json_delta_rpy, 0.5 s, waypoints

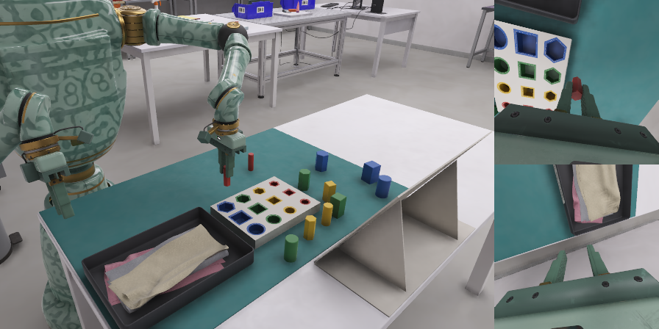R 496 -158 906, 34 0 -94, 94 0 34, 39. L 510 255 849, 0 -1 -100, -100 2 0, 17. Base. Camera 1206 -291 1367, -65 58 -49, 66 75 1

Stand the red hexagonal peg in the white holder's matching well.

{"right": {"position": {"x": -0.2, "y": -0.8, "z": -0.9}, "rotation": {"roll": -0.1, "pitch": 0.5, "yaw": -0.1}}, "left": {"position": {"x": 43.8, "y": 94.8, "z": 0.0}, "rotation": {"roll": 0.6, "pitch": 0.0, "yaw": 0.0}, "grip": 0.00}, "base": {"forward": 0.0, "left": 0.3, "turn_left": 0.0}}
